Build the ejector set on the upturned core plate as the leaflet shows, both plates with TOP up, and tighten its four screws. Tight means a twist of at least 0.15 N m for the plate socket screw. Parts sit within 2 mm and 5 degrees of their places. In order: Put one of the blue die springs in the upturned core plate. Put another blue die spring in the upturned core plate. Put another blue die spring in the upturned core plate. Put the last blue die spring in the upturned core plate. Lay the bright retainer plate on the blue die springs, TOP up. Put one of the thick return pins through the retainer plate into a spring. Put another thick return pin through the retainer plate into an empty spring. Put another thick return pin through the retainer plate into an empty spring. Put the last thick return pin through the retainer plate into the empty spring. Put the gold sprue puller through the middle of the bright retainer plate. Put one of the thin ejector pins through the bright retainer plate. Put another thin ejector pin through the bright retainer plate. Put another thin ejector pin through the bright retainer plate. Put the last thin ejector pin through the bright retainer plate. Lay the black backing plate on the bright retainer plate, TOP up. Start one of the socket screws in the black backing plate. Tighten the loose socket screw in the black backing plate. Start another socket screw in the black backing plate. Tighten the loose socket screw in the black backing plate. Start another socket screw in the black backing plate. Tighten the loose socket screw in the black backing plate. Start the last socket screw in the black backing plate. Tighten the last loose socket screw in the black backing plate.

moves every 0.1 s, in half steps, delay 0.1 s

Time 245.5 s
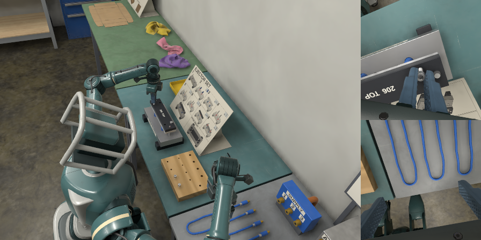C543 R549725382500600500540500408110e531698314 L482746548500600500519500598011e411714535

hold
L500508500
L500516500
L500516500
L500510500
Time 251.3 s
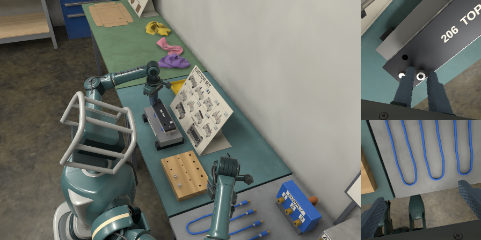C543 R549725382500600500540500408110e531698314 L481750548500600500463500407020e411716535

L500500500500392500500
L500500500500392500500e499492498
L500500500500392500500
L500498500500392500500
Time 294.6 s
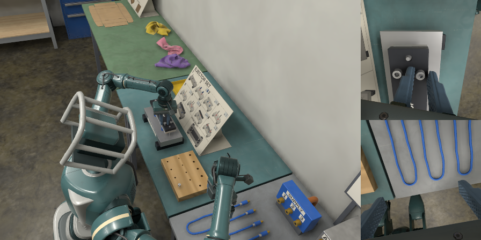C543 R549725382500600500540500408110e531698314 L497749509499600500407499464020e428704534

L500500500500392500500
L500500500500392500500e499492498
L500500500500392500500
L500500500500392500500
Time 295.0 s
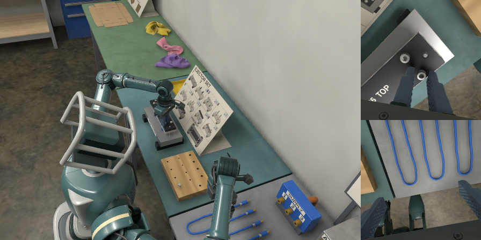C543 R549725382500600500540500408110e531698314 L497749509499600500454500411020e427703534

L500500500500390500500e498492497
L500500500500392500500
L500500500500392500500
L500500500500392500500e499492498
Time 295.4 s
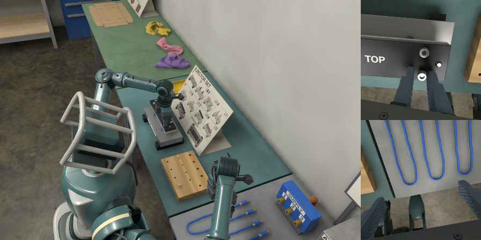C543 R549725382500600500540500408110e531698314 L497749509499600500533500406020e427701533

L500500500500392500500
L500500500500394500500e498488497
L500500500500392500500
L500500500500390500500
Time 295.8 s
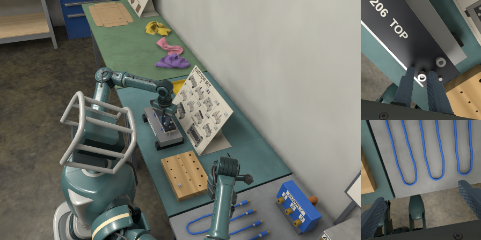C543 R549725382500600500540500408110e531698314 L497749509499600500595501469020e427699533

L500500500500392500500e495488496
L500500500500392500500
L500498500502390499500
L500500500500400500500
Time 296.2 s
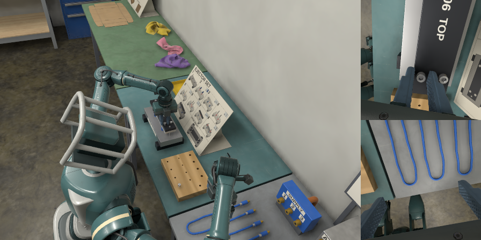C543 R549725382500600500540500408110e531698314 L497749509499600500592501540020e426697532

L500500500500438500500e498492497
L500500500500478500500
hold
hold
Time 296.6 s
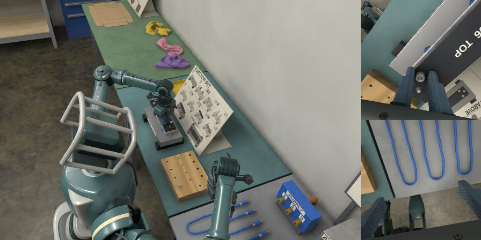C543 R549725382500600500540500408110e531698314 L497749509499600500563501578020e426696531

L500500500500502500480
hold
L500500500500500500500
hold
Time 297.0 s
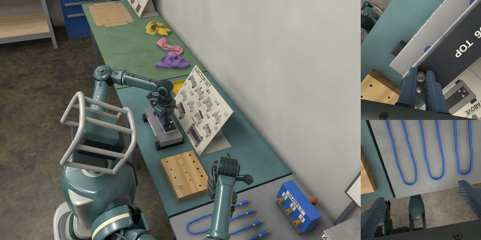C543 R549725382500600500540500408110e531698314 L497749509499600500563501578013e426696531

L500500500500508500500
L500500500500546500500
L500500500500586500500
L500500500500604500500e499506503
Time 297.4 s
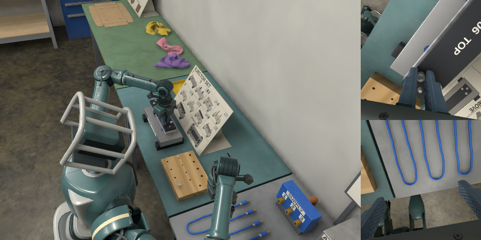C543 R549725382500600500540500408110e531698314 L497749509499600500574501568012e426697532

L500500500500608500500
L500500500500608500500
L497500499500608500500e499508503
L497500499500608500500
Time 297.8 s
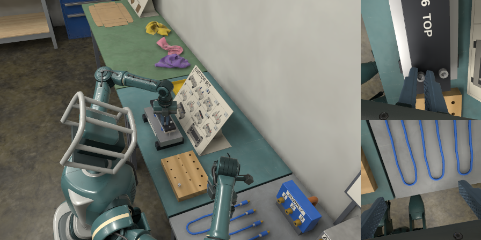C543 R549725382500600500540500408110e531698314 L498749509499600500600501494012e427699533

L497500499498610501500
L497500499498610501500e502510503
L496500500500608500500
L496500500501608502500e501504502
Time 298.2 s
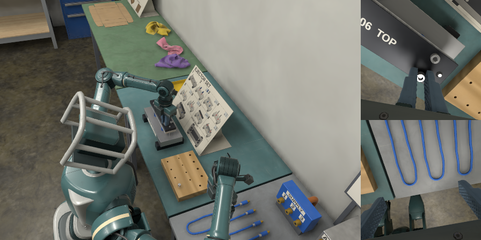C543 R549725382500600500540500408110e531698314 L498749509500600500564500423012e427701533

L496500500501608502500
L494500502501610502500
L494500502501608502500e500502500
L495500503501608502500
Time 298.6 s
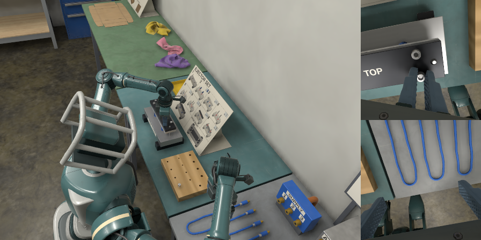C543 R549725382500600500540500408110e531698314 L498749509500600499487499401012e427703534

L495500503501608502500
L495500503501608502500
L496500505503608501500e503504501
L496500505503608501500
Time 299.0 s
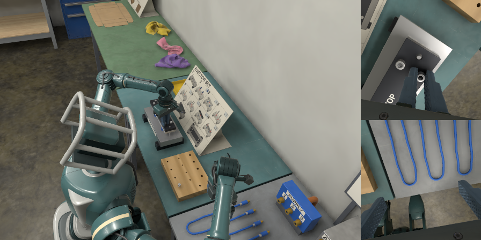C543 R549725382500600500540500408110e531698314 L498750509500600499413499450012e428704534

L496500505503608501500
L497500507500608500500e498504501
L497500507500608500500
L499500506502608499500
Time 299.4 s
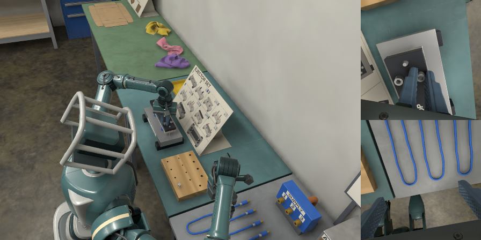C543 R549725382500600500540500408110e531698314 L498750509499600499402499520012e428705534

L499500506502608499500
L499500506502610499500e500502500
L500498504502608499500
L500498504502608499500
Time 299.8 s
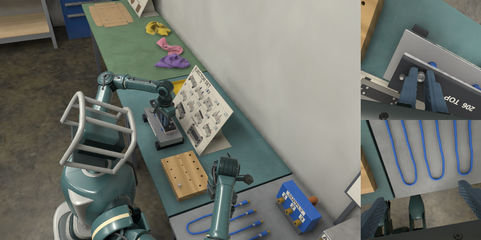C543 R549725382500600500540500408110e531698314 L497750509499600499456500590012e429707535

L500498504500600500500
L501498502500562500500
L501498502e497494499
hold
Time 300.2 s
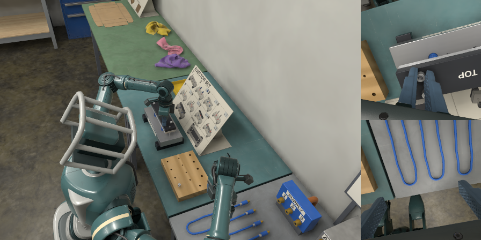C543 R549725382500600500540500408110e531698314 L497750509498600500513500599012e429707535

hold
L501498502501500497510
L501498502501500497508
hold
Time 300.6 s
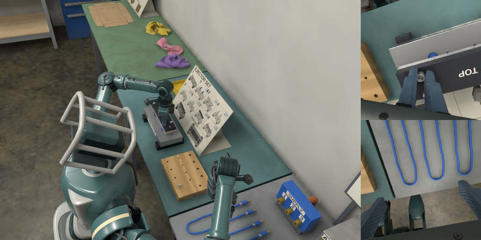C543 R549725382500600500540500408110e531698314 L497749509499600500514500599016e428707535

hold
L500500500500492500500
L500500500500454500500
L500500500500414500500
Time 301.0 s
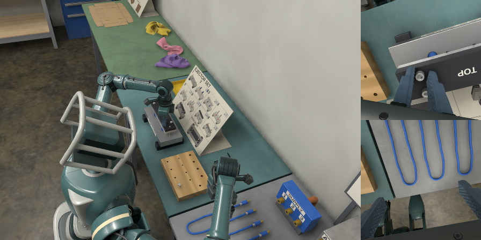C543 R549725382500600500540500408110e531698314 L497749509500600500512500599020e428707535

L500502500500396500500e499492498
L500502500500392500500
L500500500500392500500
L500500500500390500500
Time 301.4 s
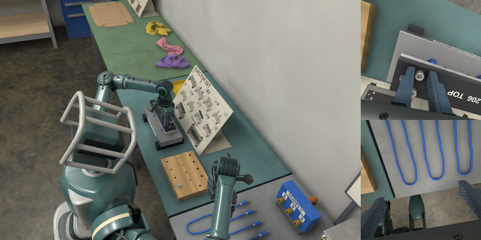C543 R549725382500600500540500408110e531698314 L498750509500600500443500582020e428706535

L500500500500390500500e498490497
L500500500500392500500
L500498500500390500500
L500500500498392501500e499492498
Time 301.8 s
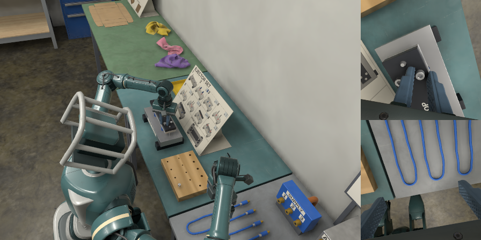C543 R549725382500600500540500408110e531698314 L498749509500600500400500504020e428705534

L500500500500392500500
L500500500500392500500
L500500500500392500500e501492497
L500500500500392500500
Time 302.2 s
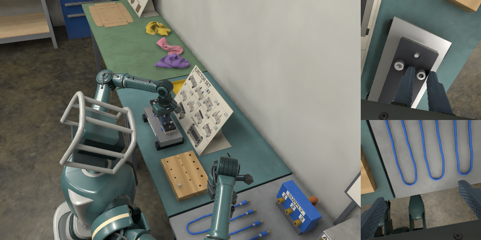C543 R549725382500600500540500408110e531698314 L498749509500600500422500437020e428704534

L500498500500392500500
L500500500500390500500e501492497
L500500500500392500500
L500500500500392500500
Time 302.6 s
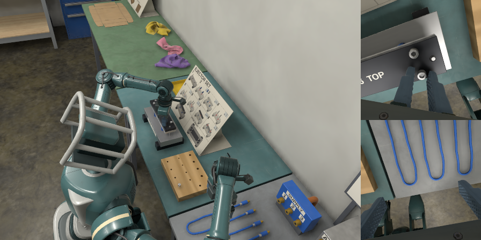C543 R549725382500600500540500408110e531698314 L498749509499600500493500400020e427702534

L498500501500392500500e496492498
L500500500500392500500
L500500500500392500500e498488497
L500500500500392500500
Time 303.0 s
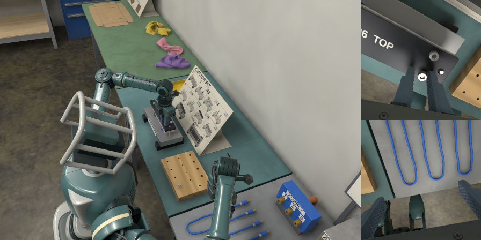C543 R549725382500600500540500408110e531698314 L497749509499600500575501434020e427700533

L500500500500390500500
L500500500500390500500e498490497
L500500500502392499500
L500500500502392499500
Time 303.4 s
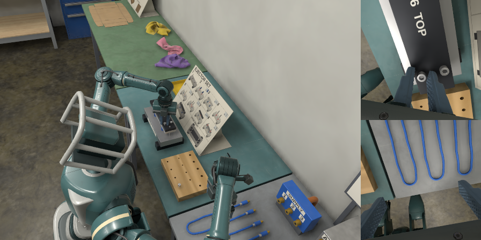C543 R549725382500600500540500408110e531698314 L497749509499600500599501510020e427698532

L500500500500392500500e500490496
L500500500500400500500
L500500500500438500500
L500500500500478500500
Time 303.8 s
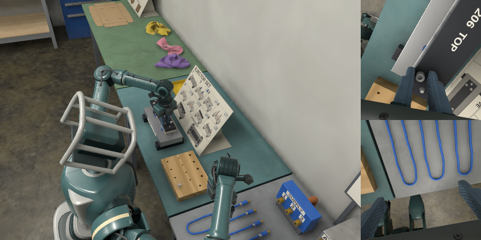C543 R549725382500600500540500408110e531698314 L497750509499600500570501571020e426697532

hold
hold
L500500500500500500480
hold
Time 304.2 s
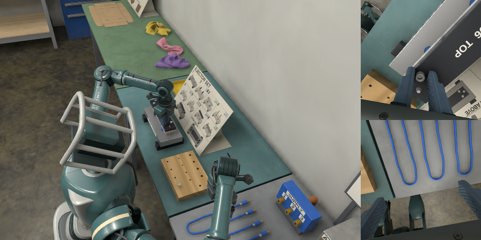C543 R549725382500600500540500408110e531698314 L497749509499600500563501578019e427697532

hold
hold
L500500500500508500500
L500500500500546500500
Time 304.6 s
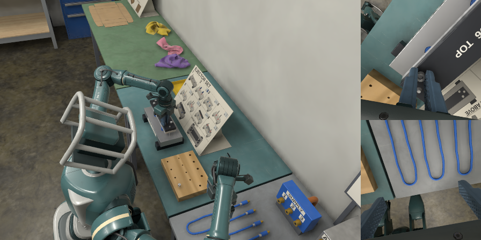C543 R549725382500600500540500408110e531698314 L497749509499600500563501578011e427697532

L500500500499586498500e498504501
L500500500499606498500
L500500500500610500500
L500500500500608500500
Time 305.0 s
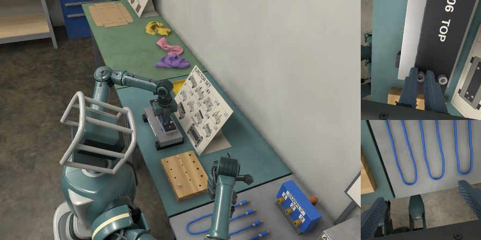C543 R549725382500600500540500408110e531698314 L498750509499600500597501524011e426698532

L499500498500608500500e501506502
L497500499500608500500
L497500499500608500500
L497498499501608502500e502508503
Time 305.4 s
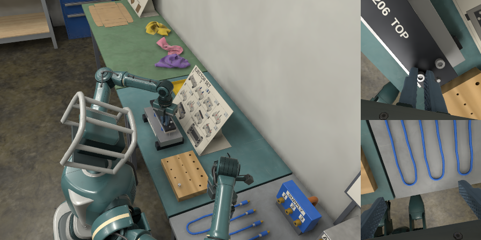C543 R549725382500600500540500408110e531698314 L498750509500600500584500446011e427700533

L496498500501610502500
L496498500501608502500e500500500
L496498500501610502500
L494498502501608502500
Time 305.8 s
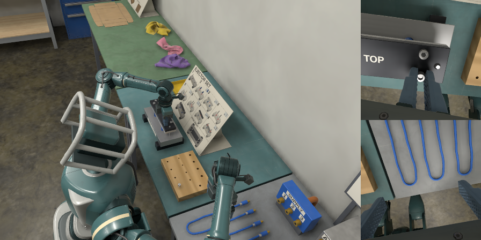C543 R549725382500600500540500408110e531698314 L498750509500600500507500400011e427702533

L494498502501608502500
L495498503501608502500e501504502
L495498503501608502500
L495498503501608502500
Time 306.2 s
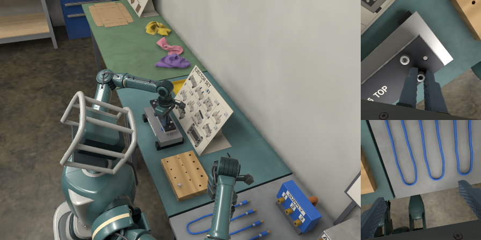C543 R549725382500600500540500408110e531698314 L498750509500600499432499426011e428704534

L496498505503608501500e498504501
L496498505503608501500
L496498505503608501500
L497498507503608501500e501506502
